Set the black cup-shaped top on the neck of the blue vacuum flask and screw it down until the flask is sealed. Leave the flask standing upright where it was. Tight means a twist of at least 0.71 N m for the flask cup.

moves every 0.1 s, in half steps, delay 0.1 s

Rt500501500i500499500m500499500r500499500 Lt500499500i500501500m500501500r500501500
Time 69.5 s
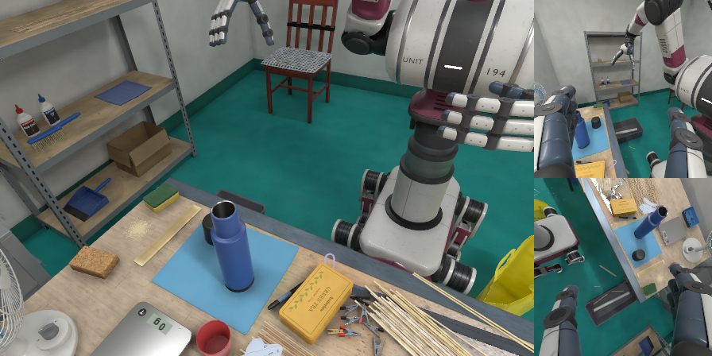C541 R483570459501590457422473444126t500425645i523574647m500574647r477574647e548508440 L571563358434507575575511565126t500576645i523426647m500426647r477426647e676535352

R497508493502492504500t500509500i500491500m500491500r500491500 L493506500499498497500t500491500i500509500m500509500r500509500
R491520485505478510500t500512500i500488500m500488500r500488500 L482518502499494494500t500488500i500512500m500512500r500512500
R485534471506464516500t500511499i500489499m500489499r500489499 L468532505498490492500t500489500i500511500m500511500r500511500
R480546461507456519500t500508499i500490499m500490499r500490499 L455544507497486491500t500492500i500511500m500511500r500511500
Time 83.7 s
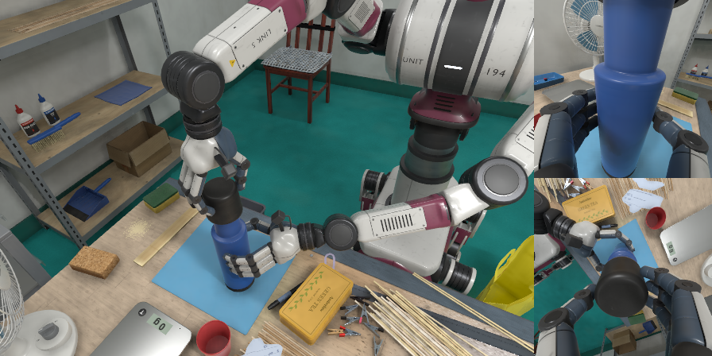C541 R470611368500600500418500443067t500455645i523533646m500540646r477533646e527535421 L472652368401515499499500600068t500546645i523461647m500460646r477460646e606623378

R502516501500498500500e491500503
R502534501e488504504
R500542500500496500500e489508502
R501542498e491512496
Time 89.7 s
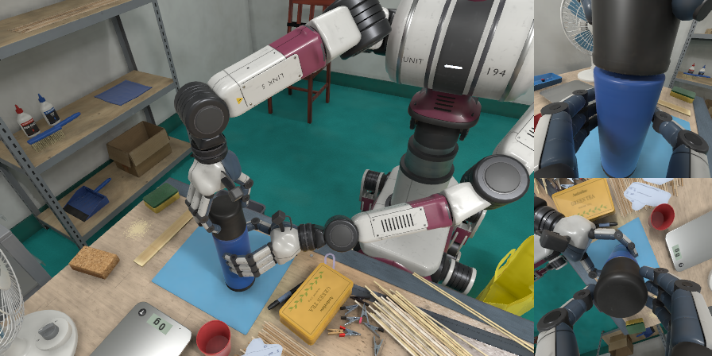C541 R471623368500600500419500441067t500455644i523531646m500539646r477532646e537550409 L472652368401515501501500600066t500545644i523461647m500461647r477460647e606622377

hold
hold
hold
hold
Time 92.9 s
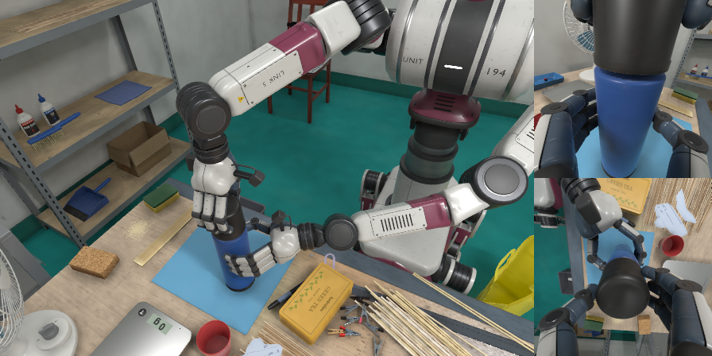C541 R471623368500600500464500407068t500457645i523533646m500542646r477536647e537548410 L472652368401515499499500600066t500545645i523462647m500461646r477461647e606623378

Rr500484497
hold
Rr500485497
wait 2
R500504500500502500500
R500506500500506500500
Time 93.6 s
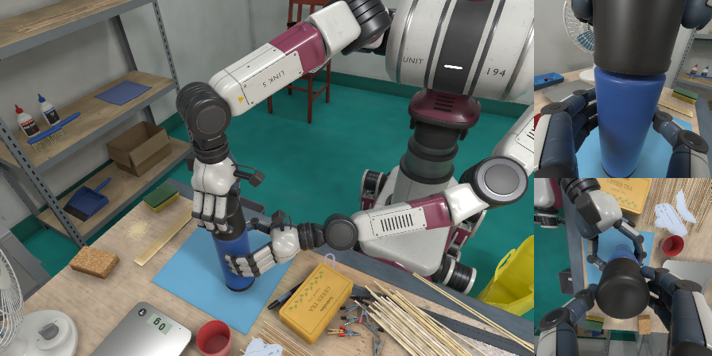C541 R471623368500600500463500407067t500457645i523533646m500542646r477535646e537548410 L472652368401515499499500600066t500545645i523462647m500461646r477461647e606623378

R498508499500510500500
R498510499501514498500
R498510499501516498500
R500510500500518500500
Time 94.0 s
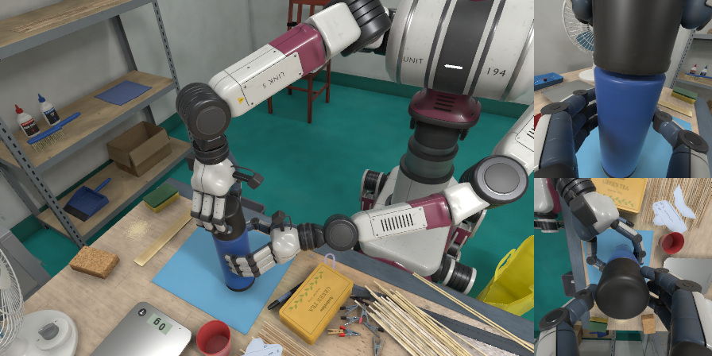C541 R471624368500600500457500410067t500456645i523532646m500541646r477535646e536549410 L472652368401515500500500600066t500545644i523461647m500461647r477461647e606622378

R500510500500516500500
R499510502500512500500
R498500499500498500500 L498502499500500500500
hold
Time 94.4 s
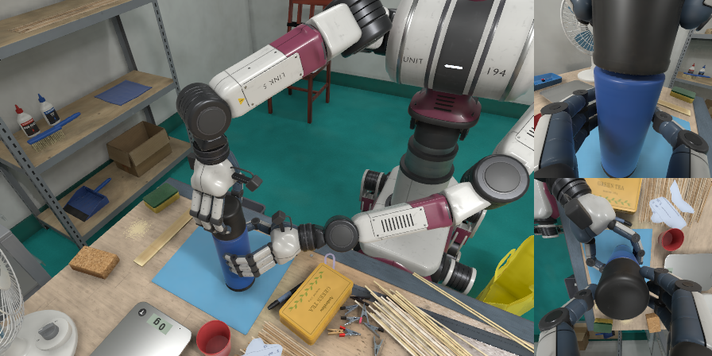C541 R471623368500600500455500411067t500456645i523532646m500541646r477535646e537549410 L473652368401515502502500600066t500545644i523461647m500461647r477461647e606621377

R498502499
hold
hold
hold
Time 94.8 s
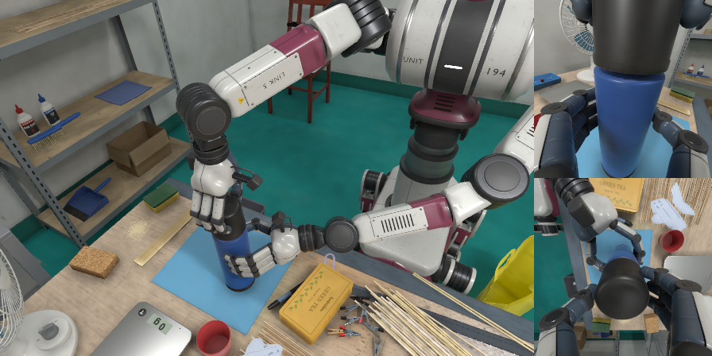C541 R471624368500600500455500411067t500456645i523532646m500541646r477535646e537549410 L472652368401515502502500600066t500545644i523461647m500461647r477461647e606621377

R500502500e494490506
Re484478513
Re477474516
Rt500521497i500491499m500489500r500489499e475476520 Lt500480498i500513497m500511499r500512498
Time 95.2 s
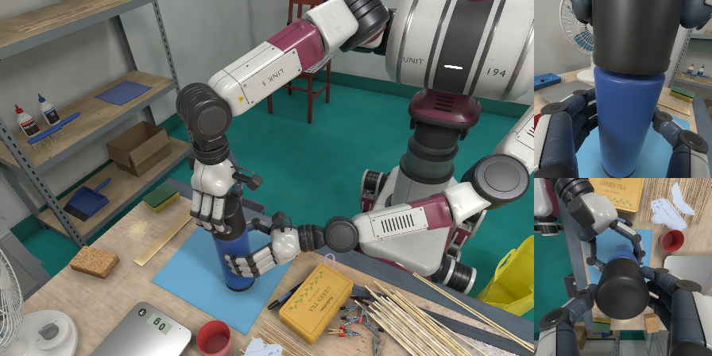C541 R471624368500600500455500411067t500456645i523532646m500541646r477535646e534545412 L472652368401515502502500600066t500545644i523461647m500461647r477461647e606621377

R500502500500500500500t500508500i500497500m500496500r500496500 Lt500492500i500505500m500504500r500505500
R498500499500498500500t500499500i500501500m500501500r500501500 Lt500501500i500499500m500499500r500499500
R498502499500498500500t500498500i500502500m500502500r500502500 Lt500502500i500498500m500498500r500498500
R500502500t500497500i500503500m500503500r500503500 Lt500503500i500497500m500497500r500497500
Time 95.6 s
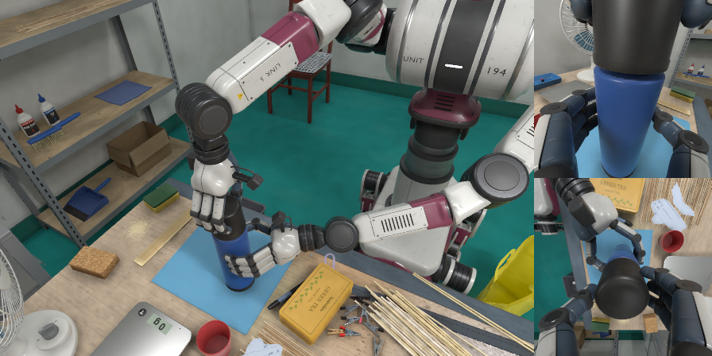C541 R471623368500600500456500410070t500454645i523533646m500542646r477536647e533543414 L473652368401515502502500600069t500546644i523460647m500459647r477459647e606621377

Rt500497500i500504500m500504500r500504500 Lt500504500i500496500m500496500r500496500
Rt500489500i500519500m500510500r500515500 L500498500t500511500i500488500m500488500r500488500
Ri500519500m500510500r500516500 Lt500512500i500485500m500486500r500486500
R500498500t500494500i500514500m500507500 Lt500508500
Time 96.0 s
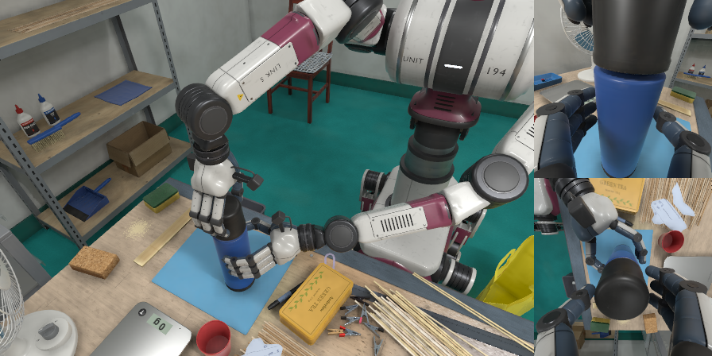C541 R471624368500600500456500410084t500448645i523545647m500549646r477546647e533543414 L472652368401515501501500600084t500553645i523452647m500451647r477451647e606622378

R500488500 L508498498501500496500i500494499
R500474500 L520496499499500490500
R500452500 L537490498499500487500
R502436501 L550488499500500486500
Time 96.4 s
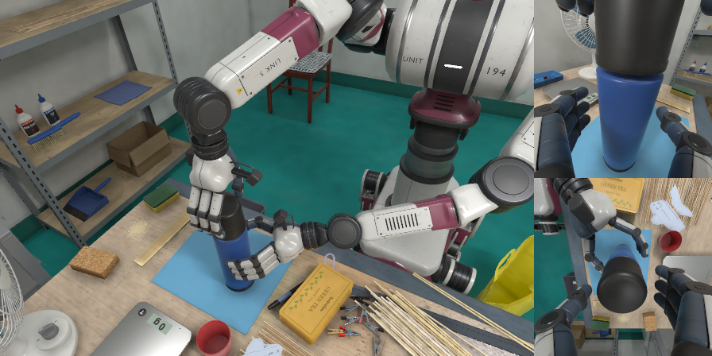C541 R471620368500600500456500410091t500445645i523554647m500554646r477554647e533542414 L475651368402520501501500600097t500558645i523443647m500444647r477444647e608621374

R510430511492492505500e525446524 L562484500500500486500
R520432525485484512500e552420534 L570480498501500484500
R532444542482480517500e569406547 L575474499501502484500
R541458555481478519500e569404562 L575470499499502483500
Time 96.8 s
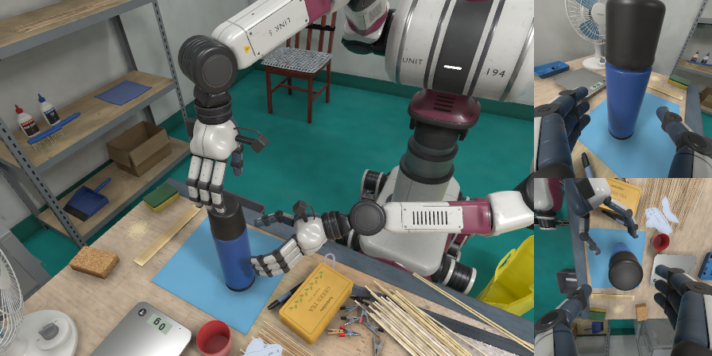C541 R475604373492599490465488407091t500445645i523554647m500554646r477554647e543526421 L491647367405532500500500600097t500559645i523443647m500444647r477443647e624616358

R542472556484478518500e560412573 L565470499499502483500
R538480551484480518500e550428570 L555472500501502484500
R528486537485480519500e539446561 L539480499500502486500
R518492524485482519500e530464546 L524486499499500490500
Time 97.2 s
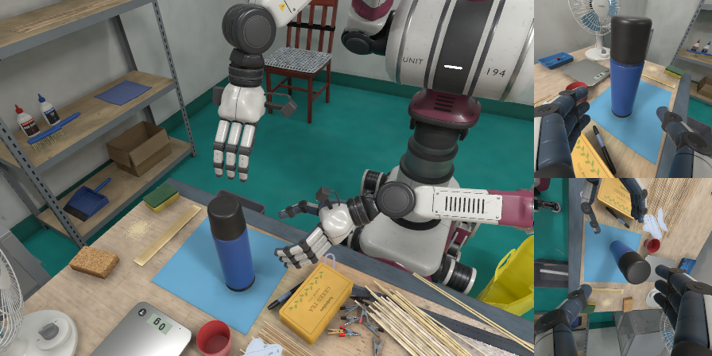C541 R483599383481595475483472405091t500445645i523554647m500554646r477554647e554510436 L503642367409542501501500600097t500559645i523443647m500444647r477443647e633605349

R510496511490488512500e518482524 L510492499
R502500504e507494507
hold
hold
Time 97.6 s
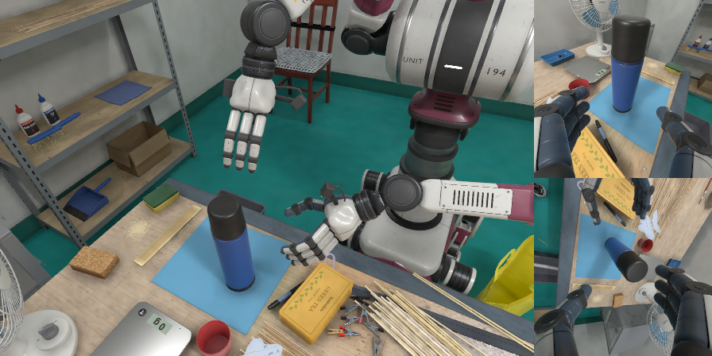C541 R484599384477593470490467406091t500445645i523554647m500554646r477554647e556508439 L504641367410544500500500600097t500559645i523443647m500444647r477443647e633603348

hold
hold
hold
hold
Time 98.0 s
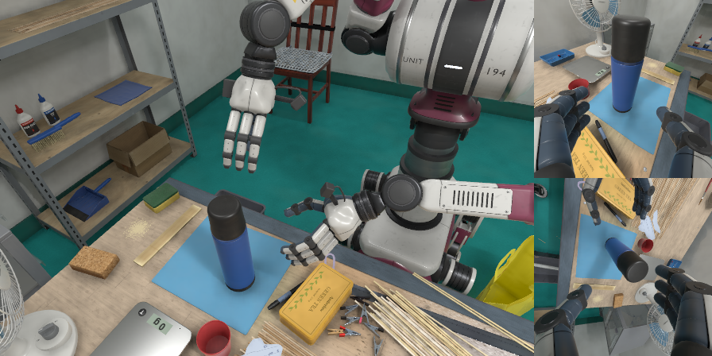C541 R484599384477593470490467406091t500445645i523554647m500554646r477554647e556508439 L504641367410544500501500600097t500559645i523443647m500444647r477443647e633603348

hold
hold
hold
hold
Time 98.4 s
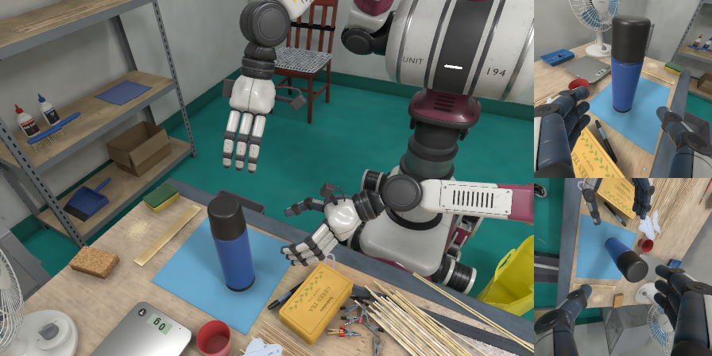C541 R484599384477593470490467406091t500445645i523554647m500554646r477554647e556508439 L504641367410544500501500600097t500559645i523443647m500444647r477443647e633603348

done
